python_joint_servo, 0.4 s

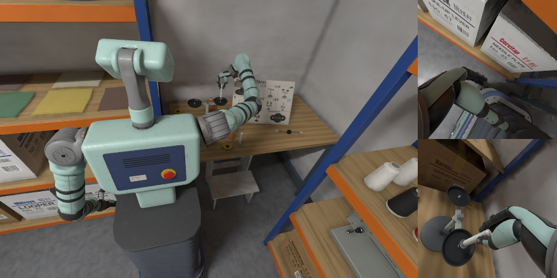R joints 53 63 -12 67 121 -105 -10, 566 -418 1046, 0 0 -100, 67 74 0, 6, tips 13 31 105, 20 49 106, 6 50 105. L joints -10 18 -5 53 94 -47 30, 195 261 505, 6 -90 -43, -42 -42 81, 81, tips 13 10 103, 18 -89 104, 3 -89 105. Torso joints 264. Base. Camera -460 -79 1657, 69 -19 -70, -21 -98 6
right.servo_j([0.922, 1.094, -0.213, 1.161, 2.113, -1.837, -0.181])
right.gripper.move(0.006)
right.move_thumb(0.013, 0.031, 0.105)
right.move_index(0.020, 0.049, 0.106)
right.move_middle(0.006, 0.050, 0.105)
left.servo_j([-0.177, 0.308, -0.088, 0.921, 1.637, -0.819, 0.531])
left.gripper.move(0.081)
left.move_thumb(0.013, 0.010, 0.103)
left.move_index(0.018, -0.089, 0.104)
left.move_middle(0.003, -0.089, 0.105)
torso.move(0.264)
base.move(0.000, 0.000, 0.000)

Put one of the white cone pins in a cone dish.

right.servo_j([0.899, 1.087, -0.192, 1.159, 2.112, -1.815, -0.207])
right.gripper.move(0.000)
right.move_thumb(0.014, 0.036, 0.104)
right.move_index(0.020, 0.046, 0.105)
right.move_middle(0.005, 0.048, 0.104)
left.servo_j([-0.177, 0.308, -0.088, 0.922, 1.636, -0.818, 0.531])
